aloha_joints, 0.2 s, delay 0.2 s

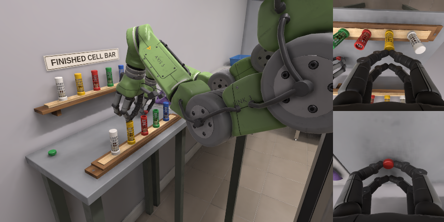R joints -2 9 31 67 147 105 58, 633 -184 827, 34 1 -94, -1 100 0, 19, tips 19 -17 146, 18 18 146, -18 7 142, -18 -5 142. L joints -21 -31 76 75 36 -125 -26, 486 75 927, 35 0 -94, -1 100 0, 0, tips 19 7 147, 18 -6 147, -18 -7 147, -18 7 147. Torso joints 695. Base. Camera 29 509 1191, 51 -77 -38, -83 -55 -1
[-0.373, -0.546, 1.324, 1.313, 0.637, -2.189, -0.461, 0.00, 0.019, 0.007, 0.147, 0.018, -0.006, 0.147, -0.018, -0.007, 0.147, -0.018, 0.007, 0.147, -0.027, 0.164, 0.535, 1.169, 2.560, 1.837, 1.007, 0.15, 0.019, -0.017, 0.146, 0.018, 0.018, 0.146, -0.018, 0.007, 0.142, -0.018, -0.005, 0.142, 0.695, 0.000, 0.000, 0.000]

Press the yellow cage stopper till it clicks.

[-0.369, -0.534, 1.269, 1.311, 0.601, -2.125, -0.498, 0.00, 0.018, -0.031, 0.118, 0.018, 0.043, 0.101, -0.018, 0.043, 0.101, -0.018, -0.043, 0.101, -0.069, 0.114, 0.603, 1.226, 2.490, 1.946, 0.992, 0.02, 0.019, 0.023, 0.121, 0.018, -0.034, 0.106, -0.018, -0.031, 0.111, -0.018, 0.033, 0.111, 0.695, 0.000, 0.000, 0.000]
